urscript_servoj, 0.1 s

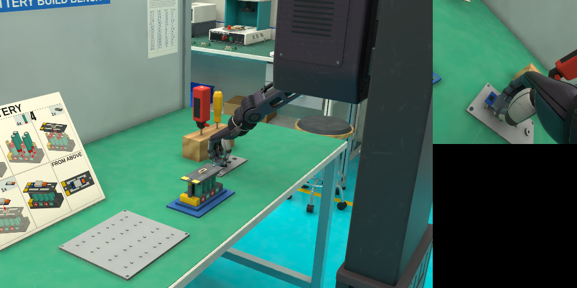R joints 32 55 -70 71 34 -20 45, 479 -348 32, 0 0 -100, 100 2 0, 18, tips 14 23 104, 17 54 105, 3 54 105, -10 49 102, -23 50 92. Torso joints 833. Base. Camera -261 820 605, 51 -79 -35, -83 -55 3
servoj([0.5542, 0.9552, -1.2278, 1.2414, 0.5935, -0.3410, 0.7939])
rq_move(197)
set_thumb([0.014, 0.023, 0.104])
set_index([0.017, 0.054, 0.105])
set_middle([0.003, 0.054, 0.105])
set_ring([-0.010, 0.049, 0.102])
set_little([-0.023, 0.050, 0.092])
set_torso([0.833])
set_base([0.000, 0.000, 0.0000])

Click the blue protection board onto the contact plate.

servoj([0.5619, 1.0000, -1.2167, 1.3199, 0.5992, -0.3850, 0.8021])
rq_move(243)
set_thumb([0.015, 0.050, 0.093])
set_index([0.017, 0.037, 0.099])
set_middle([0.003, 0.046, 0.102])
set_ring([-0.010, 0.045, 0.100])
set_base([0.000, 0.000, -0.0004])
